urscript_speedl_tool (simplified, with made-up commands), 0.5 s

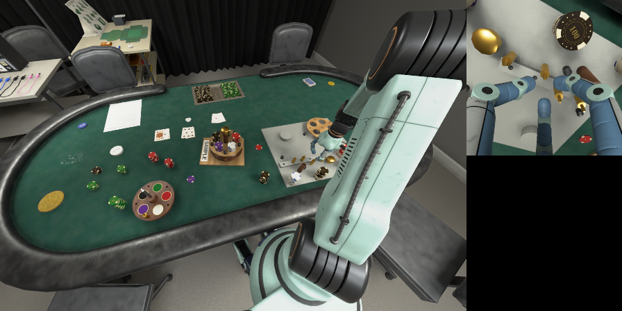R 410 615 426, 0 100 0, -99 0 -15, 27, tips 0 -21 146, 18 11 147, -19 11 147. Base. Camera 1477, 0 83 56, 100 0 0

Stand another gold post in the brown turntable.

speedl(in_tool([0.000, 0.001, 0.053, 0.00, 0.00, 0.00]), a=5)
rq_move(207)
set_thumb([0.000, 0.000, 0.000])
set_index([0.000, 0.000, 0.000])
set_middle([0.000, 0.000, 0.000])
set_base([0.000, 0.000, 0.000])
